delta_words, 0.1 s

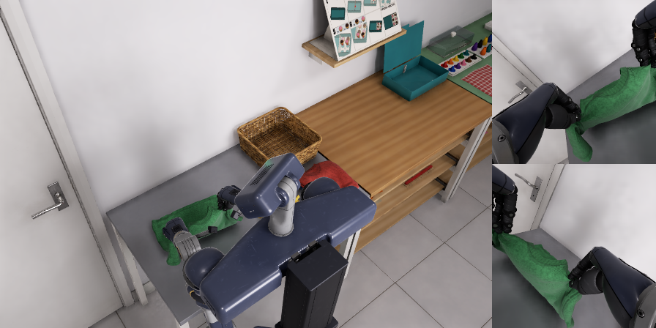R -96 1397 1090, -30 94 13, -70 -32 64, 0, tips 9 39 125, 17 50 125, 4 54 127, -13 47 121, -28 49 109. L -243 1398 970, -8 94 32, 50 32 -81, 0, tips 15 -42 125, 21 -52 126, 3 -50 126, -13 -47 122, -28 -49 109. Base. Camera 2389, 0 73 69, 100 0 0

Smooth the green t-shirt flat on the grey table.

R right 2 up 10 near 1 tipaway 1 cw 1 tipleft 1t508525490i503486494m501490496r500500500l500501500 L up 12 away 1 tipaway 1 cw 1 tipleft 1t503476490i498515494m501507496r500499500l500500500 B500500500
